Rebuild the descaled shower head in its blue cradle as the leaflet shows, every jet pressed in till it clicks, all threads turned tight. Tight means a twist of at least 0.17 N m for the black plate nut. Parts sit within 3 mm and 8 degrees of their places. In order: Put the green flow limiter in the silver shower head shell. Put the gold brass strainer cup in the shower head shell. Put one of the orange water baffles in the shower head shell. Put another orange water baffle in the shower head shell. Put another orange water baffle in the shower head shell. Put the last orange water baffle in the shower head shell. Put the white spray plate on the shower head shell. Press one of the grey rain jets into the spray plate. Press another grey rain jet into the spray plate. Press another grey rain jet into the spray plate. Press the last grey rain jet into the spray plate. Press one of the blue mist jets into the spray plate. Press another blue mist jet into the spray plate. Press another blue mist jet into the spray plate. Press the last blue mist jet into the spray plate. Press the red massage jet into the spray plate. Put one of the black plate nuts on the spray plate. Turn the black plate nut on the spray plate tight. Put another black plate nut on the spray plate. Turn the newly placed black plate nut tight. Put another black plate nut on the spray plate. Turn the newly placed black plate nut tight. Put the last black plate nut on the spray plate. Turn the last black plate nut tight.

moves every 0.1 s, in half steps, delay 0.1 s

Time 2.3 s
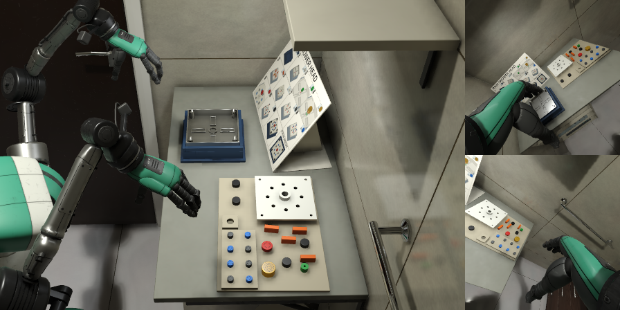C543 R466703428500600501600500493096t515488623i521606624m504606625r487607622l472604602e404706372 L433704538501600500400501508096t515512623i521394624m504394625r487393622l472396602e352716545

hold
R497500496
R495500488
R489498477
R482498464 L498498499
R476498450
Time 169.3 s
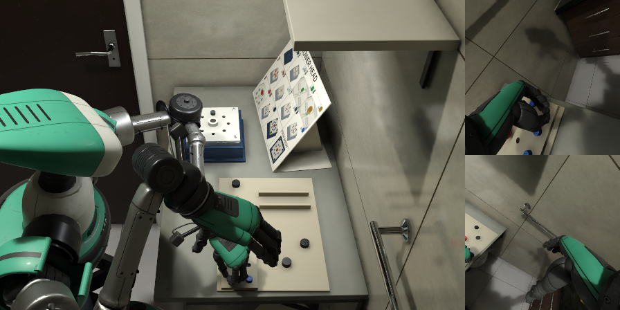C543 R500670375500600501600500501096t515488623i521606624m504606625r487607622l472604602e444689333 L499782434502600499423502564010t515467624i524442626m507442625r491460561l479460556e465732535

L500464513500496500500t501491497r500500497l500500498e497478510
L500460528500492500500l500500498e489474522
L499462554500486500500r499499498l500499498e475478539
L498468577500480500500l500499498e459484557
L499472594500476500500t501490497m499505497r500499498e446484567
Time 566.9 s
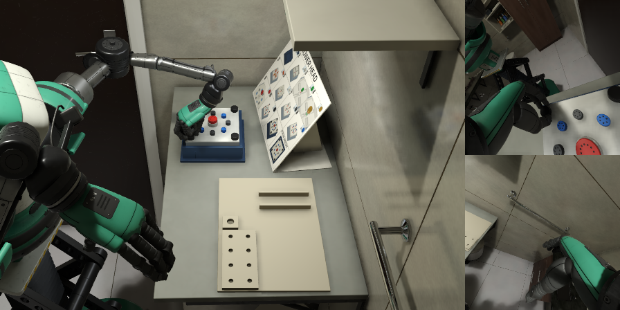C543 R462654361500600500598500482096t515488623i521606624m504606625r487607622l472604602e397673334 L467767554500600500592500539021t517473624i524437625m506436624r490457556l478458551e412708569

L500498500503410499500t500501500i499498500m500497500
L498498499503402499500t500504500i500494500m500495500r500501501l500501501
Re500498500 L498498499501402498500t499504500i500494500r500503503e437488515
L497500501501400498500m500497501r500502506l501502505
L499500502501400498500t499501500r500501504l500501503
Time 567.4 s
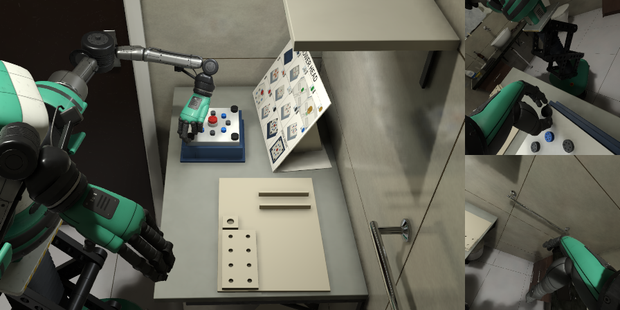C543 R462654361500600501598500482096t515488623i521606624m504606625r487607622l472604602e397673334 L467767553500600501529499596031t516477624i523430626m506431625r490460559l478460553e397705573

L497502501500400500500t499500500r500500503l501502504
L498500499501400498500r500500502l500501504
L498500499501400498500r500500502e407484494
L498498499501402498500r500500502
L498498499501402498500r500500502l501500502
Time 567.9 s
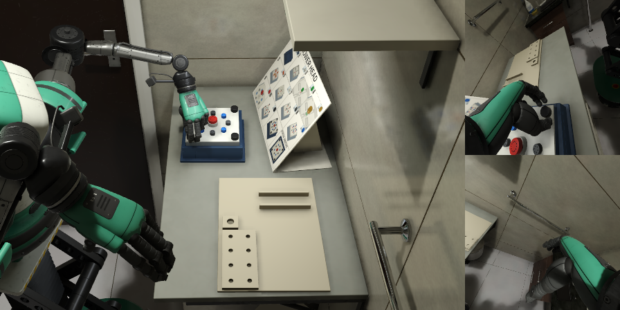C543 R462654361500600501598500482096t515488623i521606624m504606625r487607622l472604602e397673334 L467767553499600500442499582032t515477624i523430626m506430625r490460563l478461558e376700573

L500500500501404498500r500500502
L500500500502418497500r500500502
L500498500501440498500
L501498498501468498500
hold
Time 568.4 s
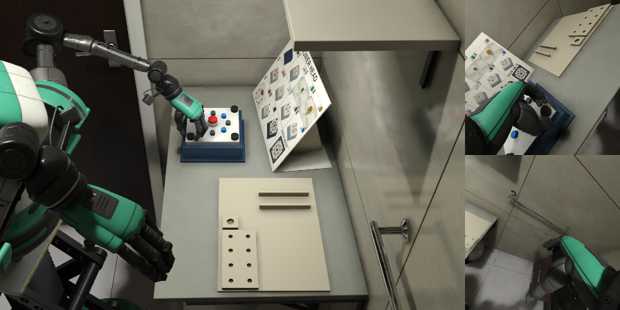C543 R462654361500600501598500482096t515488623i521606624m504606625r487607622l472604602e397673334 L467767553500600500405500531032t515477624i523430626m506430625r490460566l479461560e367689569

L498500499500498500500
hold
hold
L500502500500502500500t500497500i500503500m500503500
L500504500t500495500i500506500m500505500
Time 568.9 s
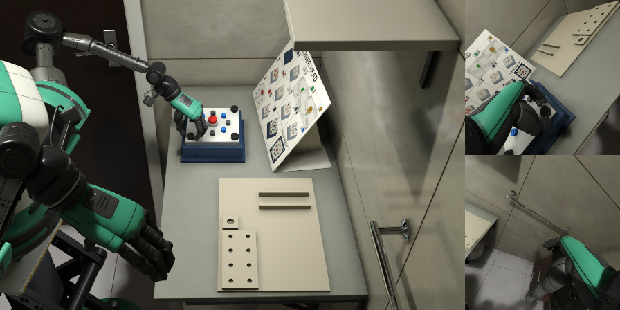C543 R462654361500600501598500482096t515488623i521606624m504606625r487607622l472604602e397673334 L467767553500600500405500531031t515476624i523431626m506430625r490460566l479461560e367688569

L499502502500502500500t500495500m500505500
L499500502500504500500t500495500i500506500m500505500
Lt499496500i500506500m500505500
L498500499500502500500t499499500i500501500m500501500
L498500499500502500500t500495499i500503499m500503499l500500499
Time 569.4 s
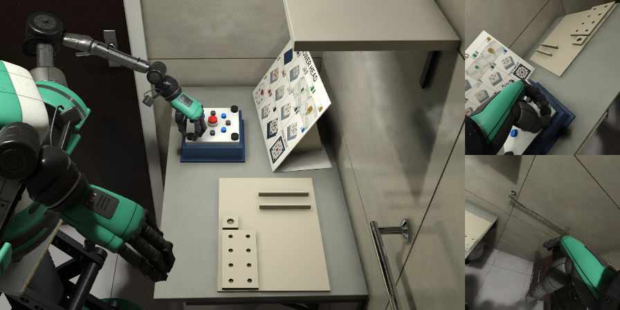C543 R462654361500600501598500482096t515488623i521606624m504606625r487607622l472604602e397673334 L467767553500600500406500533020t515471625i524437626m506436626r490460566l479461560e367689569

L498500499500506500500t501490497i499505498m500505497r500500497l500500498
L500500500500524500500t502486495i499507497m500508496l501500497
L500500500500546500500t501487496r500500497
L500500500499570502500t500488497i499507498m500507498r500500497l501499497
L500498500499588502500t500491498i499506499m500506498r500500497
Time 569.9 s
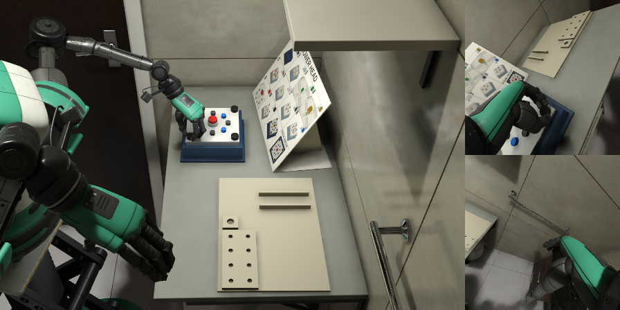C543 R462654361500600501598500482096t515488623i521606624m504606625r487607622l472604602e397673334 L467767554499600500421499561017t516470624i524438625m506436625r490460562l479461557e370696571

L500498500498598499500t500490498r500500497l500500498
L500500500498600499500t500488497m500507498r500500497l500500498
L500500500500598500500t500486496i499507498l500500498
L500500500500598500500t500485496r500499498l500499498
L501500498499598502500r500499498l500499498
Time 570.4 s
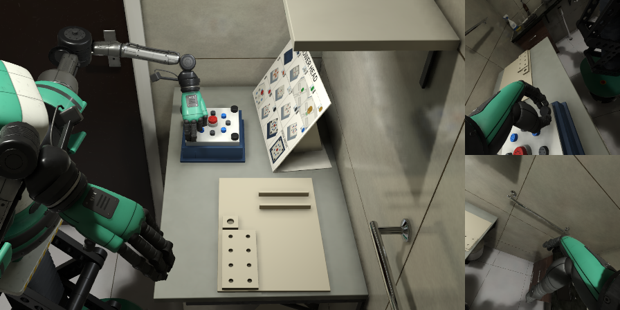C543 R462654361500600500598500482096t515488623i521606624m504606625r487607622l472604602e397673334 L467767554500600500498500600018t516470624i524439625m506437626r490460558l479460553e389703574

L501500498501598503500m499507497
L501500498502598501500r500499499l500499499
L501500498502598501500
L501500498500598500500
L500500500500596500500m500505498r499498499l500499499
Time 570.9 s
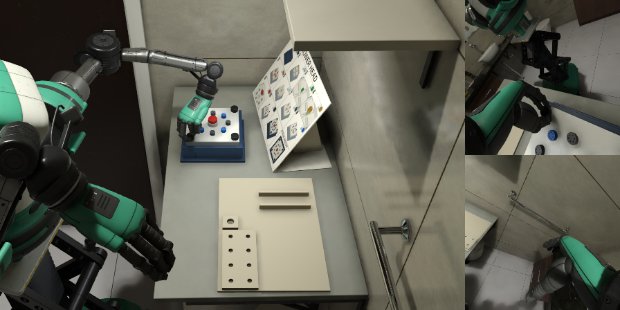C543 R462654361500600500598500482096t515488623i521606624m504606625r487607622l472604602e397673334 L467767554500600500577500564017t517470625i524439625m506438625r490459557l478459551e408707571

L500500500502580501500
L501500498502560501500
L501500498502534501500
Lt498485496
hold
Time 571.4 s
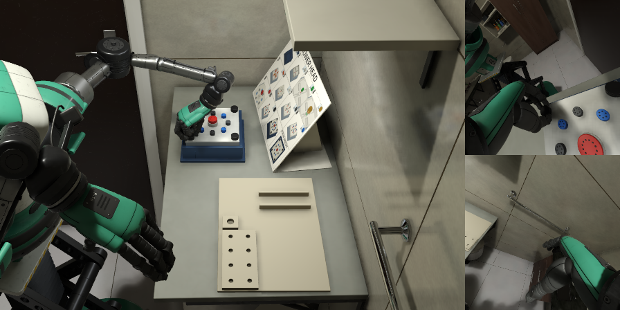C543 R462654361500600500598500482096t515488623i521606624m504606625r487607622l472604602e397673334 L467767554500600500597500523017t517470625i524438626m506438625r490457556l478458551e413708569

hold
Lt498493498i499504499m500503499
L498498499501494498500t500500499i500501500m500501500
L498496499501476498500t500501500i500499500m500499500
L500496500503454499500t500501500i500498500m500498500
L500498500503430499500t500501500i500498500m500498500
L500500500501410498500t500502500i500497500m500497500
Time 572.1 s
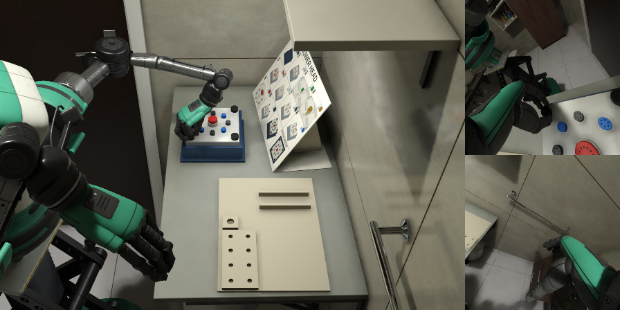C543 R462654361500600501598500482096t515488623i521606624m504606625r487607622l472604602e397673334 L467767554500600500589500545022t517473625i524436626m506436626r490457556l478458551e410707570

L497498501501402498500t499506500i500493500m500494500r500501504l500501503
Re498500499 L497498501501400498500t498505500i500494500e435490514
L498500499501400498500t498502500r500502507l501502506
L498500499500400500500m501499500l500501503
L497500501500400500500r500499503l500500503
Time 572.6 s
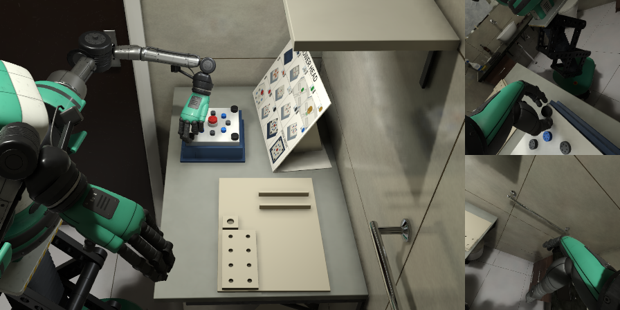C543 R462654361500600501598500482096t515488623i521606624m504606625r487607622l472604602e397673334 L467767553500600501521499598033t516477625i524429626m506430626r490459562l478460556e393704573

L497500501501400498500r500500502l500500502
L497500501501400498500r500500502
L498500499501400498500
L498500499501400498500r500501501l501500501
L498500499502404497500r500501501e437458481
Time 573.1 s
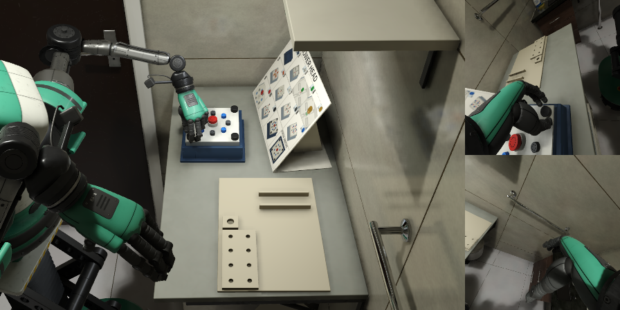C543 R462654361500600500598500482096t515488623i521606624m504606625r487607622l472604602e397673334 L467767553498600500435499576032t515477625i524429626m507430626r490459565l478460558e372697572

L500498500502418497500
L500498500501440498500l500501501
L500498500501468498500
L501498498500488500500
L500500500500498500500
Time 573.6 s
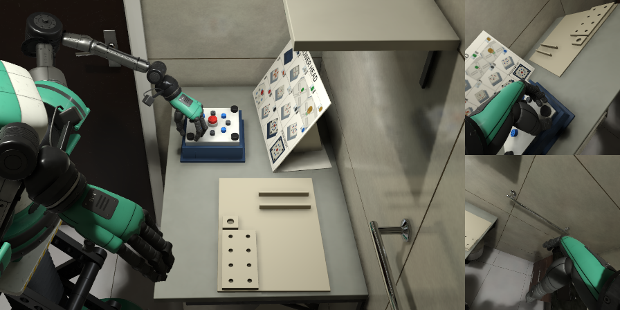C543 R462654361500600501598500482096t515488623i521606624m504606625r487607622l472604602e397673333 L467767553500600500405500531032t515477625i524429626m507430626r490460566l478461559e367688569

hold
Lt500496500i500505500m500504500
L499500497t500494500i500507500m500506500
L499502497500502500500t500494499i500507499m500506499
L501502498500504500500t500494499i500508499m500506499
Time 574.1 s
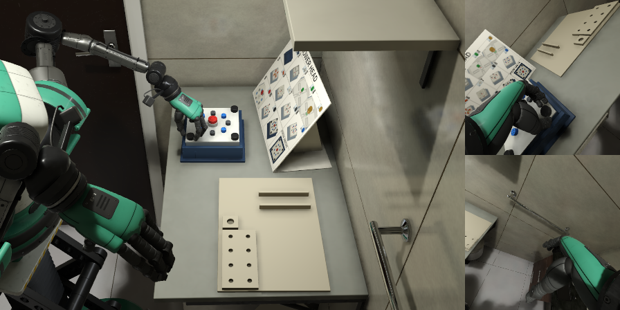C543 R462654361500600501598500482096t515488623i521606624m504606625r487607622l472604602e397673333 L467767553500600500405500531023t515473625i524434626m507434626r490460566l478461560e367689569

Li500506500m500501500
L500500500500502500500t499501500i500505500
L500500500500502500500t500497499i499501499m500502499
L500502500500504500500t500491498i499503498m499506498r500499498l501500498
L499500502500506500500t501489497r500500497
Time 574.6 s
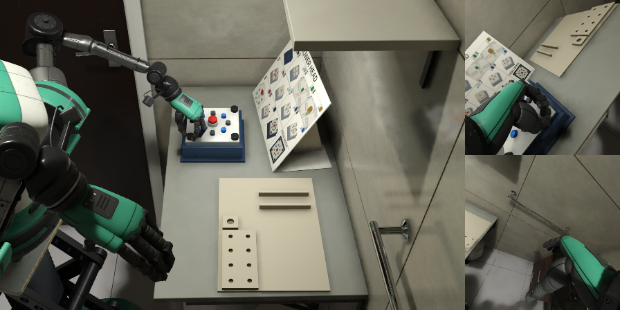C543 R462654361500600501598500482096t515488623i521606624m504606625r487607622l472604602e397673333 L467767553500600500406500533019t516472624i524439625m507436625r490460566l478461559e367689569

L499500502500524500500r500500497l501499497
L500500500500546500500i499504499m500506498r500500497
L500500500499572502500t499491498i499505499r500500497l501500498
L500500500499592502500t498490498r500500497l500500498
L502500501498602499500t498488497i499505498m500507497r500500497l500500498
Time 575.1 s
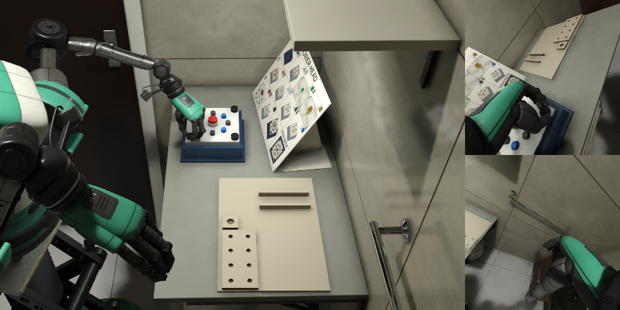C543 R462654361500600501598500482096t515488623i521606624m504606625r487607622l472604602e397673333 L467767553499600500427499568017t517470624i524440625m506437625r490460561l479460556e373698572

L502500501498604499500t498486496i499505498m500507497l500500498
L503500499500604500500r500499497l500499498
L503500499500604500500l500499498
L503500499499604502500l500499498
L503500499501600503500
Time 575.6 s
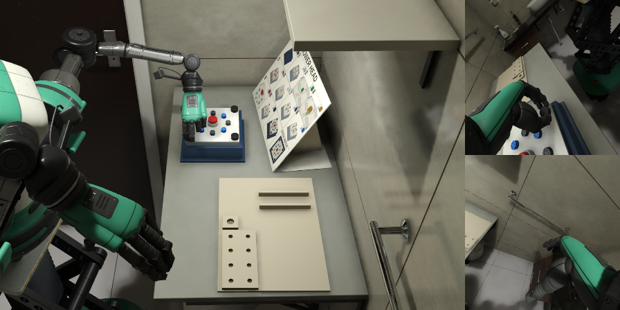C543 R462654361500600500598500482096t515488623i521606624m504606625r487607622l472604602e397673333 L466767554501600500513500599017t517470624i524440625m506437625r490459557l478459552e395704573

L504500497502584501500r500499499l500499499
L504500497502562501500
L502500497502534501500
L502500497500512500500t497486496r499498499
hold
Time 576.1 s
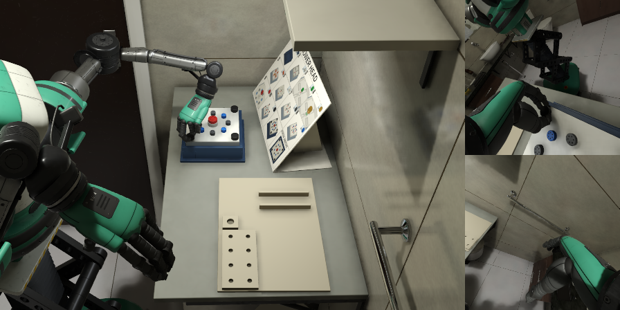C543 R462654361500600500598500482096t515488623i521606624m504606625r487607622l472604602e397673333 L467767554500600500564500577017t517470624i524440625m506438625r490458556l478458551e405706571

hold
Lt497489497i499504499m500504499
L502498497503494499500t499496499i500501500m500502500
L501496498503476499500t500501500i500499500m500499500r500501500
L501496498503452499500t500501500i500499500
